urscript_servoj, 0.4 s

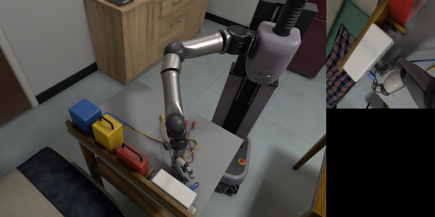R joints 88 53 70 81 110 33 -51, 621 -163 56, 50 81 -29, 7 -37 -92, 27, tips 10 21 103, 17 60 106, 2 59 106, -8 34 55. Torso joints 707. Base. Camera 992 -169 788, -65 -20 -73, -36 93 7
servoj([1.5281, 0.9216, 1.2271, 1.4114, 1.9162, 0.5748, -0.8925])
rq_move(171)
set_thumb([0.010, 0.021, 0.103])
set_index([0.017, 0.060, 0.106])
set_middle([0.002, 0.059, 0.106])
set_ring([-0.008, 0.034, 0.055])
set_torso([0.707])
set_base([0.000, 0.000, 0.0000])

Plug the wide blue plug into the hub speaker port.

servoj([1.6386, 1.0697, 1.1902, 1.6151, 1.8348, 0.6170, -0.7923])
rq_move(161)
set_thumb([0.010, 0.018, 0.104])
set_index([0.017, 0.061, 0.106])
set_middle([0.004, 0.061, 0.106])
